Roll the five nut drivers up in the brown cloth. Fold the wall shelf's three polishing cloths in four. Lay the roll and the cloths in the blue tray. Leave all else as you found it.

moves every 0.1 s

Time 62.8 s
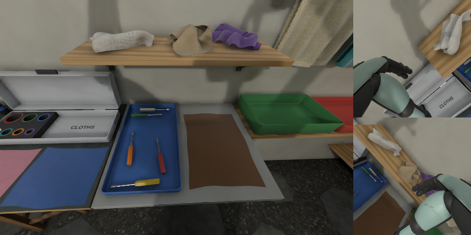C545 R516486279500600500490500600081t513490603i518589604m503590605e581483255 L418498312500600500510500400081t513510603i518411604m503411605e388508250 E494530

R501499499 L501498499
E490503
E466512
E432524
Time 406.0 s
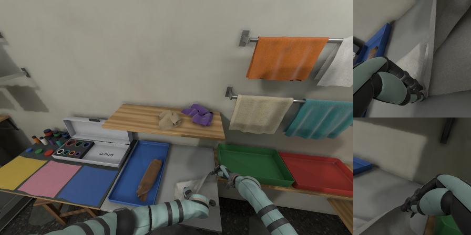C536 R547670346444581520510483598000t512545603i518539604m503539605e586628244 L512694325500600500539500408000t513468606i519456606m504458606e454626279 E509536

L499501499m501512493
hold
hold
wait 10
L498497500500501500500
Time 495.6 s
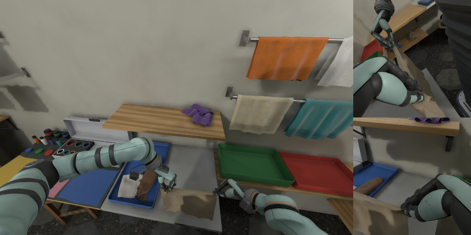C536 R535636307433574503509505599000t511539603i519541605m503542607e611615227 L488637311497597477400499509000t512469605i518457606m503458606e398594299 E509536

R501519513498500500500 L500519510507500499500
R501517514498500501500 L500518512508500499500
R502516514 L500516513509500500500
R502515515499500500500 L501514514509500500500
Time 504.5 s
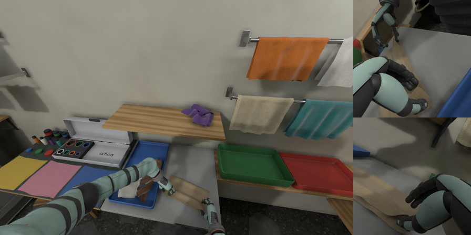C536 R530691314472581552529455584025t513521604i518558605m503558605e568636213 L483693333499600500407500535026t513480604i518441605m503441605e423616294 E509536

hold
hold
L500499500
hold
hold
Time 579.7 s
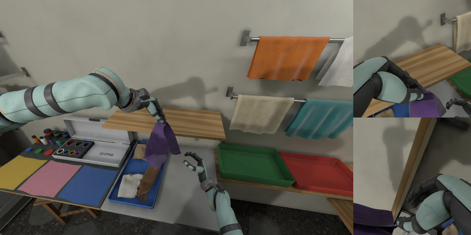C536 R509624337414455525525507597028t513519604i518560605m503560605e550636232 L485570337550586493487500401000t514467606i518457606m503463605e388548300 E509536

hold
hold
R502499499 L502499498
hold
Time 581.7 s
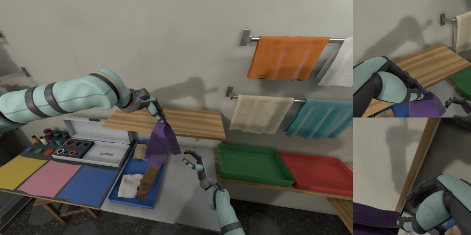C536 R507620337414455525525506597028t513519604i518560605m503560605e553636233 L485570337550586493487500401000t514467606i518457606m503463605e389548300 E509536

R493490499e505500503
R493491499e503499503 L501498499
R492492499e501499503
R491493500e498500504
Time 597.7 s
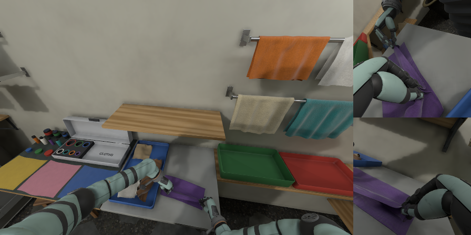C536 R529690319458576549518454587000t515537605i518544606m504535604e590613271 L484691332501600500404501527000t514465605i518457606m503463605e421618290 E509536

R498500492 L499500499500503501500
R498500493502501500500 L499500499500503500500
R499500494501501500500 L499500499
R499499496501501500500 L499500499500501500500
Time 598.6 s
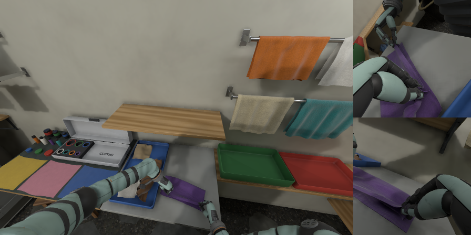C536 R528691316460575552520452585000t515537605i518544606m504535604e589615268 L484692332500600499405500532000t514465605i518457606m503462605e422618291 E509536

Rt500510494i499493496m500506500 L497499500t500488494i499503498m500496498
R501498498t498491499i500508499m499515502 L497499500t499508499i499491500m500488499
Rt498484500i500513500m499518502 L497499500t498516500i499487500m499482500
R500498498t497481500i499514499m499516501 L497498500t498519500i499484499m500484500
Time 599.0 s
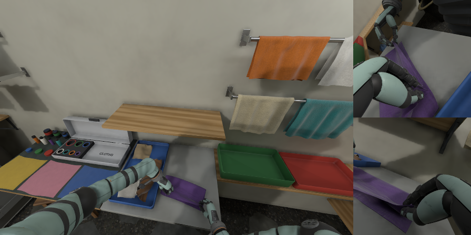C536 R528691315460575552520452585005t514531604i518550605m504547605e589615268 L483692332500600499405500532007t514470604i518449606m503451605e422618291 E509536

R499497498t499488500i500509499m499512500 L498498500t499511500i500491499m500489500
R500497498t500496500i500503500m500506500 L498499500t500504500i500497499m500496500
R500498498 L498499500i500501500
L497499500t500499500
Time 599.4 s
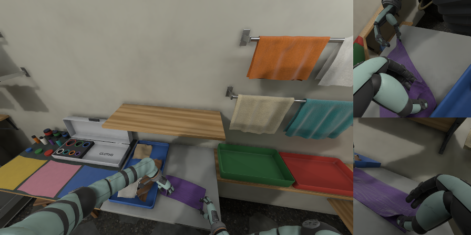C536 R528690315460575552520452585025t513520604i518559605m503558605e590615268 L482692333500600499405500532028t513481604i518440605m503441605e421617291 E509536

R500498498i500499500 L497499500
hold
hold
hold
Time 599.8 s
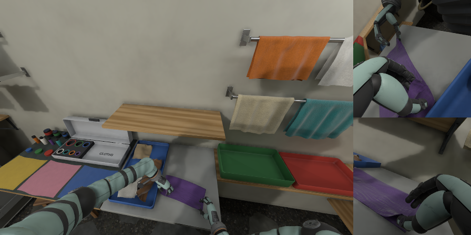C536 R528690315460575552520452585025t513521604i518558605m504558605e590615268 L481693333500600499405500532026t513480604i518441605m503441605e421617291 E509536

R501498494 L498496500
R502497489 L496494501
R505494488 L496491500
R508489489 L496488500
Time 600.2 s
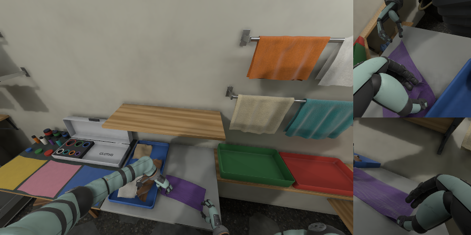C536 R530689311460575552520452585025t513521604i518558605m504558605e592615266 L480690333500600500405500532026t513480604i518441605m503441605e419617291 E509536

R512483491499499499500e517486502 L497485500
R516479495498498499500e521479506 L499483500
R518478497496498498500 L501485500
R518479498495497497500 L504488499500501500500
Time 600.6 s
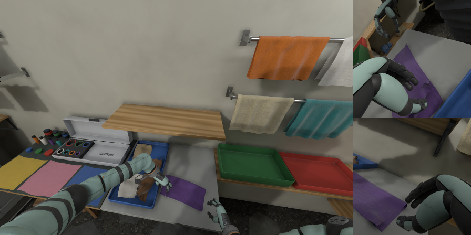C536 R537680308461579547517455588025t513521604i518558605m504558605e601607267 L480684334500600500405500532026t513480604i518441605m503441605e415615292 E509536

R518479499495496498500 L508489498
R519479499495496498500 L512490498
R518479499496497497500 L516491498
R517479499496497497500 L518492498
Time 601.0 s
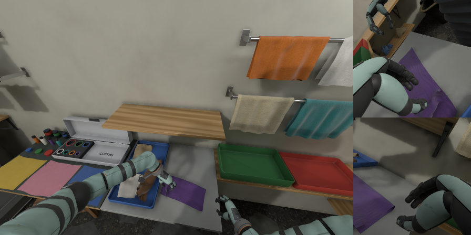C536 R545671308462583540510461592025t513521604i518558605m504558605e611594269 L485680333500600500405500532026t513480604i518441605m503441605e417614293 E509536

R517480499496497497500 L519493498
R517479501497497496500 L518495498500501500500
R516479503497497496500e511469503 L517497498
R516479504497497496500 L515498498
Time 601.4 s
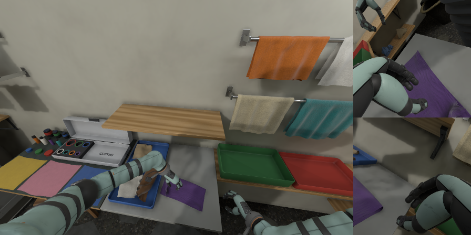C536 R552664309464587534505465594025t513521604i518558605m504558605e617581269 L492679333500600500406500533026t513480604i517441605m503441605e422614295 E509536

R516479506497497496500 L514499498
R515478508497497496500 L515500498
R515478508497497496500 L515501498
R515479509497497496500 L515502498
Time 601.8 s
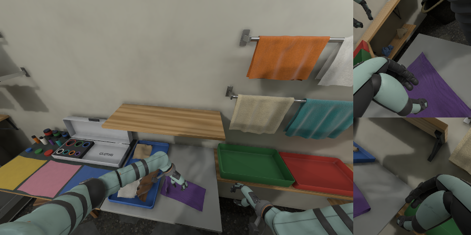C536 R560653312469591528497470595025t513521604i518558605m504558605e621567268 L500680332500600499406500533026t513480604i518441605m503441605e427614296 E509536

R514481510497498497500 L514503498
R512482509498498497500 L512503498
R508485507498498497500 L509502498501500500500
R505489504 L506501499
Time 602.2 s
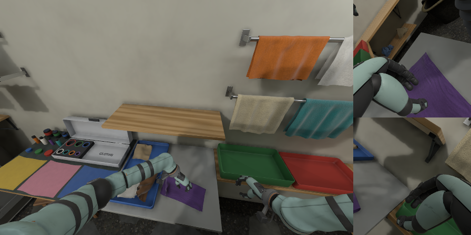C536 R565647316472593523493474596025t513521604i518558605m504558605e622557266 L505682332500600500406500533026t513480604i518441605m503441605e432615297 E509536

R502494502500499499500 L503500499
hold
hold
R499498499
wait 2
Lt500501500i500499500m500501500
Lt500507501i499491501m500507497
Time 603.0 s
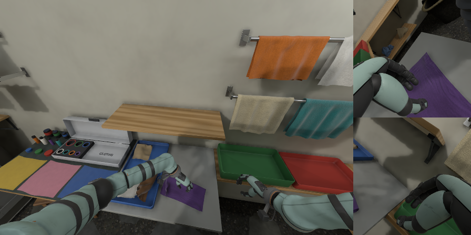C536 R566646317472593523493474596025t513521604i518558605m504558605e623555265 L506682332500600500406500533026t513480604i518441605m503441605e433615297 E509536

Lt500518501i498481501m501520481
Lt500525500i496475499m502520468
Lt500524498i496479497m501512467
Lm501502479
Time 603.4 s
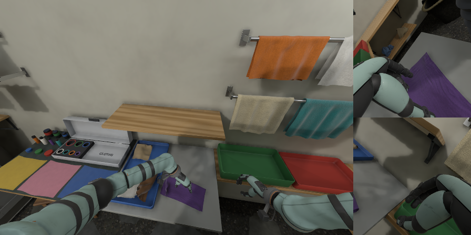C536 R566646317472593523493474596025t513521604i518558605m504558605e623555265 L506682332500600500406500533052t513504605i514415605m505463574e433615297 E509536

Lm500501491
Lm500501495
hold
L499500499t500491501i500505501
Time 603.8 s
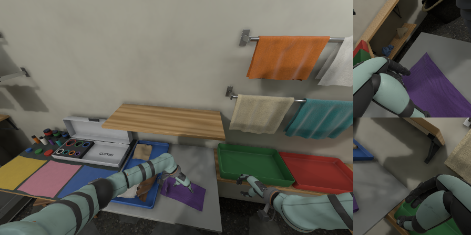C536 R566646317472593523493474596025t513521604i518558605m504558605e623555265 L506682332500600500406500533061t512511603i513411604m505463564e433615297 E509536

L499501499t500485501i500511501
L499503499t500485501i500511501
L499505499t500488500i500512500
L499506499t500499500i500502500
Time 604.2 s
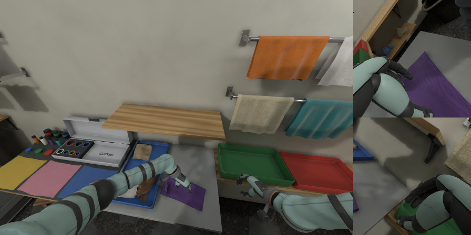C536 R566646317472593523493474596025t513521604i518558605m504558605e623555265 L506684332500600500406500533038t513494605i513424605m505464563e434615296 E509536

L499506499500501500500t500491499i500510500m500500498
L498507500t500497500i500503500m500500499
L498507500t500496500i500505500
L499508499t500492500i500509500
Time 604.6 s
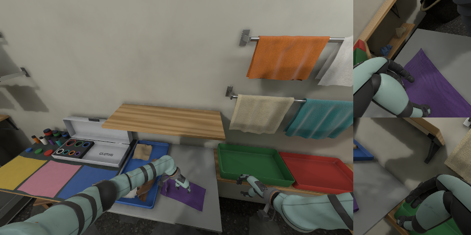C536 R566646317472593523493474596025t513521604i518558605m504558605e623555265 L505688332500600500406500534030t513490604i513430605m505464562e437616296 E509536

L499508499t501482497i501519497m500500498
L498507499500501499500t500498500i500503500m500500501
L498506499t500507500i500493500m500500501
L499505499
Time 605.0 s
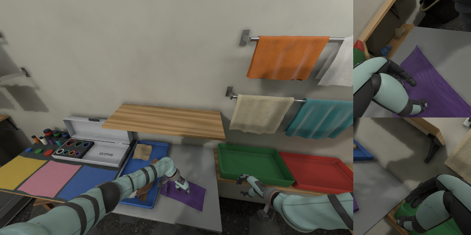C536 R566646317472593523493474596025t513521604i518558605m504558605e623555265 L505691332501600500406501535020t513483604i513438605m505464562e439617295 E509536

L499503499
L499501499
L499500499
hold
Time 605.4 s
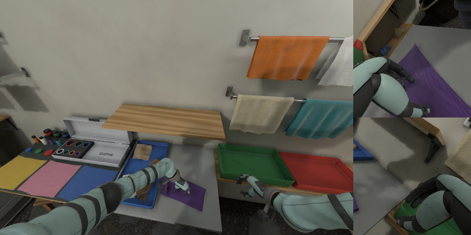C536 R566646317472593523493474596025t513521604i518558605m504558605e623555265 L505693332500600500406501535028t513489604i513432605m505464562e440617295 E509536

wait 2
L499499499
L499500499
L499500499
L499500499
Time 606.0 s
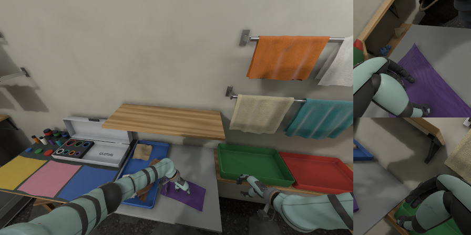C536 R566646317472593523493474596025t513521604i518558605m504558605e623555265 L505693332500600500406500535029t513489604i513432605m505464562e441617294 E509536

L499500499
L499500499
hold
hold
Lt500494500i500505500
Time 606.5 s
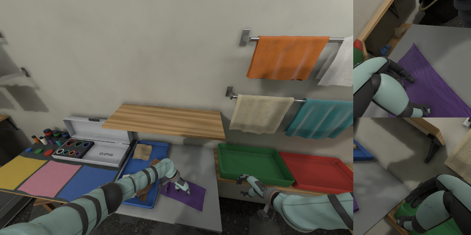C536 R566646317472593523493474596025t513521604i518558605m504558605e623555265 L505694332500600500406500535029t513489604i513432605m505464562e441617295 E509536

L499500500
L499501500
Lt500495500i500504500
Li500504500
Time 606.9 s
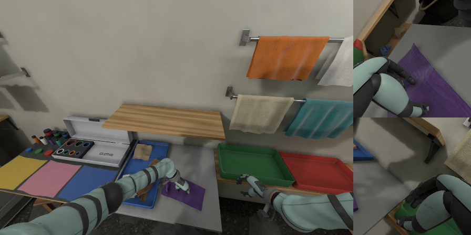C536 R566646317472593523493474596025t513521604i518558605m504558605e623555266 L505694332500600500406500535023t513486604i513437605m505464562e442617295 E509536

Li500504500
Lt500496500i500504500
Li500504500
Lt500496500i500504500
L498501498t500496500i500504500
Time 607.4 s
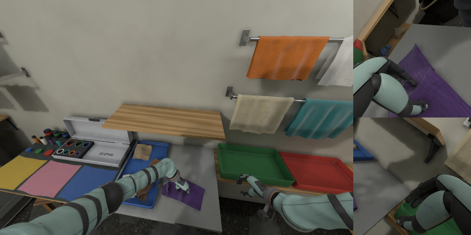C536 R566646317472593523493474596025t513521604i518558605m504558605e623555266 L505694332500600500406500535017t513482604i513442605m505464562e442617295 E509536

Lt500496500i500504500
Lt500496500i500504500
Lt500496500i500504500
Lt500496500i500504500
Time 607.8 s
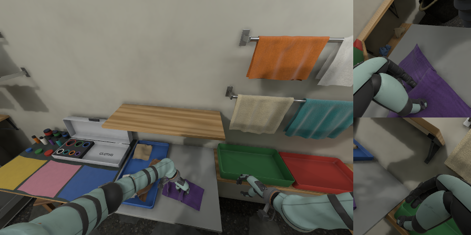C536 R566646317472593523493474596025t513521604i518558605m504558605e623555266 L505694332500600500406500535012t512479604i513445605m505464562e441617295 E509536

Lt500496500i500505500
Lt500495500i500505500
Li500505500
L498501499t501495500i501505500
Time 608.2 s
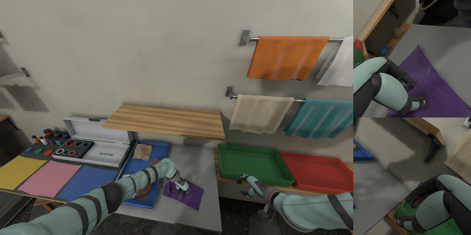C536 R566646317472593523493474596025t513521604i518558605m504558605e623555266 L505694332500600500406500535007t512476605i513449606m505464562e441617295 E509536

Lt501495500i501506500
L498501499t501494500i501506500
Lt500494500i500502499
Lt500493500i500501499
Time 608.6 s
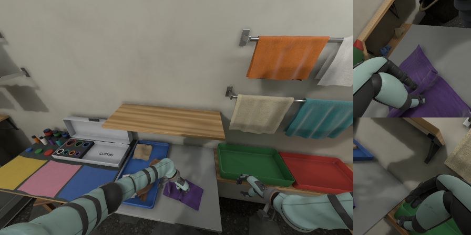C536 R566646317472593523493474596025t513521604i518558605m504558605e623555266 L505694332501600500406501535002t512473605i513452607m505464562e441617295 E509536

Lt500493498i501509497
L499501499t502482493i504521491m500500498
Lt504474487i506527485m500500497
Lt504470485i506530482
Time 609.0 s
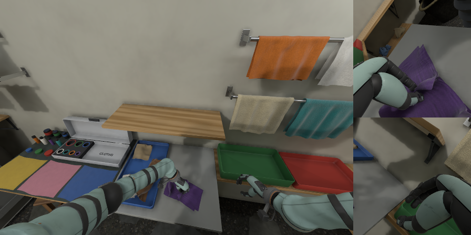C536 R566646317472593523493474596025t513521604i518558605m504558605e623555266 L505694332500600500406500535000t512469604i514458605m505464560e441617295 E509536

Lm500500497
L498501499
Lm500500497
hold
Lm500500497
hold
Lm500500498
Lm500499498
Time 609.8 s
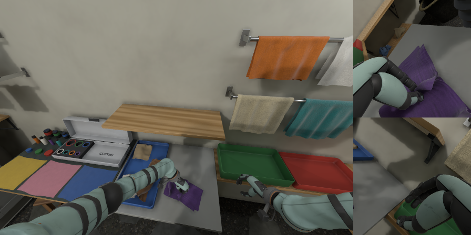C536 R566646317472593523493474596025t513521604i518558605m504558605e623555266 L505694332500600500406500535000t513468604i514458605m505463555e441617295 E509536

L499502499
hold
L498501499
hold
hold
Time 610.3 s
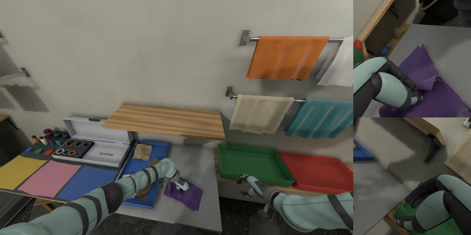C536 R566646317472593523493474596025t513521604i518558605m504558605e623555266 L505694332500600500406500535000t513468604i514458605m505462553e442617295 E509536

hold
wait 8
L499497499
L499495499
L499492499
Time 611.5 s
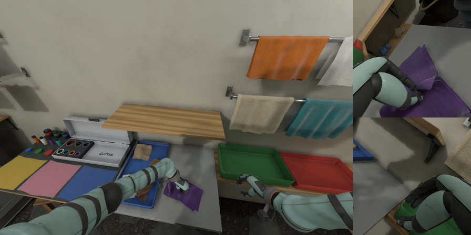C536 R566646317472593523493474596025t513521604i518558605m504558605e623555265 L505693332500600500406500535000t513468604i514458605m505462553e441617295 E509536

L499488499
L498486499
L498485498
L499485498
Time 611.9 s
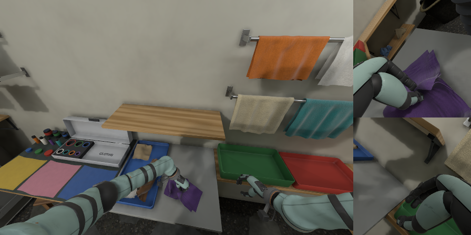C536 R566646317472593523493474596025t513521604i518558605m504558605e623555265 L505688332500600500406500535000t513468604i514458605m505462553e436617295 E509536

L499487499
L500490500
L500492500
L499495499
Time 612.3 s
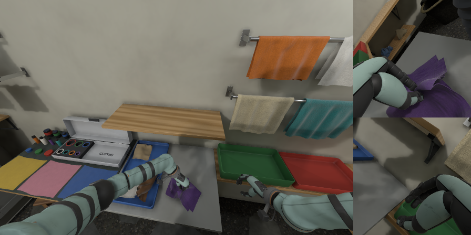C536 R566646317472593523493474596025t513521604i518558605m504558605e623555265 L505683332500600500406500535000t513468604i514458605m505462553e434616296 E509536

hold
hold
L499495499
L499491499
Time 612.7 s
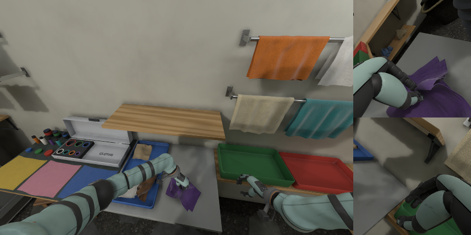C536 R566646317472593523493474596025t513521604i518558605m504558605e623555265 L505683332500600500406500535000t513468604i514458605m505462553e434615296 E509536

L499486499
L499483500
L500480500
L499478499
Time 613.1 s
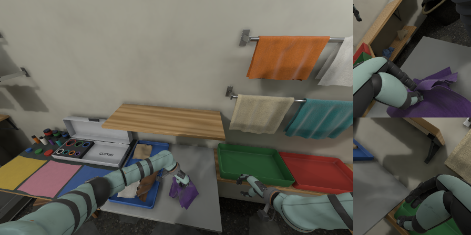C536 R566646317472593523493474596025t513521604i518558605m504558605e623555265 L505676332500600500406500535000t513468604i514458605m505462553e431614298 E509536

L499478499
L499478499
L499477499
L500478499
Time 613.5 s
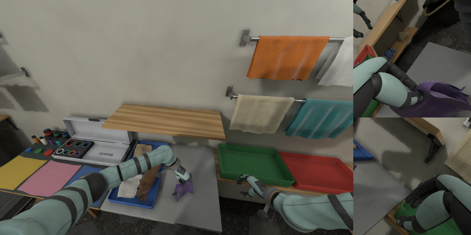C536 R566646317472593523493474596025t513521604i518558605m504558605e623555265 L505668332500600500406500535000t513468604i514458605m505462553e427610300 E509536

L500480499
L499481499
L499485499
L500490499
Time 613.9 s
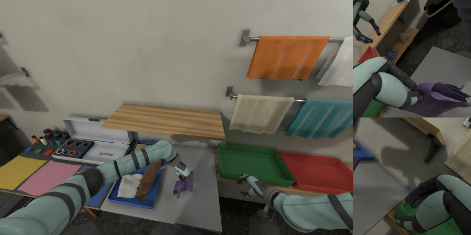C536 R566646317472593523493474596025t513521604i518558605m504558605e623555265 L505659332500600500406500535000t513468604i514458605m505462553e425608302 E509536

L499494499
hold
hold
hold
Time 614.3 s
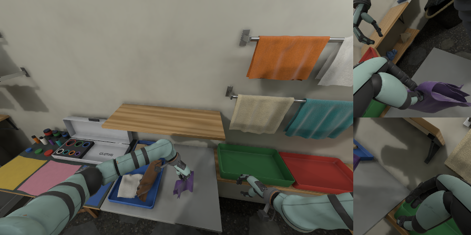C536 R566646317472593523493474596025t513521604i518558605m504558605e623555265 L505658332500600500406501535000t513468604i514458605m505462553e424607302 E509536

hold
hold
hold
hold
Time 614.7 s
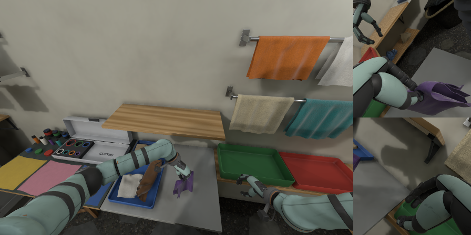C536 R566646317472593523493474596025t513521604i518558605m504558605e623555265 L505658332500600500406501535000t513468604i514458605m505462553e424607302 E509536

hold
hold
hold
hold
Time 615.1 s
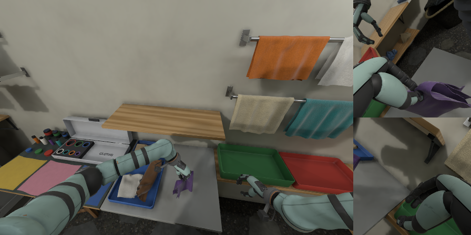C536 R566646317472593523493474596025t513521604i518558605m504558605e623555265 L505658332500600500406501535000t513468604i514458605m505462553e424607302 E509536

hold
hold
hold
hold
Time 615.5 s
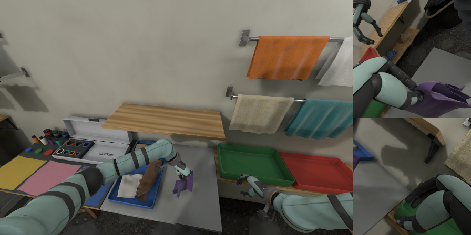C536 R566646317472593523493474596025t513521604i518558605m504558605e623555265 L505658332500600500406501535000t513468604i514458605m505462553e424607302 E509536

L496497500500498500500
L492495500500495500500
L488493500500491500500
L484492501500489500500
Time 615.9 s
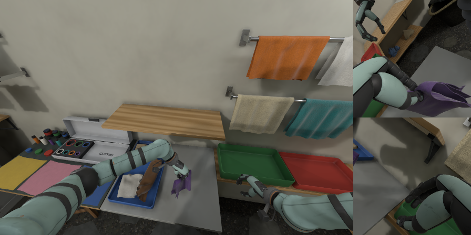C536 R566646317472593523493474596025t513521604i518558605m504558605e623555265 L502656332500600500404500527000t513468604i514458605m505462553e420607301 E509536

L481492502501487500500
L479491502500485500500
L479491502500485500500
L478493502500485500500
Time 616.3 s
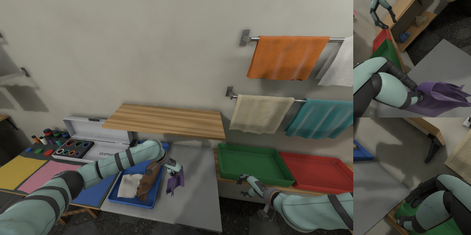C536 R566646317472593523493474596025t513521604i518558605m504558605e623555265 L494653334500600500400500506000t513468604i514458605m505462553e410606298 E509536

L478494503500485500500
L478494503501486499500
L477495503501486499500
L476495505500485499500
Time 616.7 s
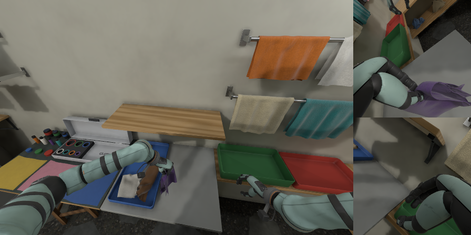C536 R566646317472593523493474596025t513521604i518558605m504558605e623555265 L484651335501600501401501483000t513468604i514458605m505462553e400604292 E509536

L476495505500485498500
L476495506501486498500
L476496506501485499500
L476496506501485499500
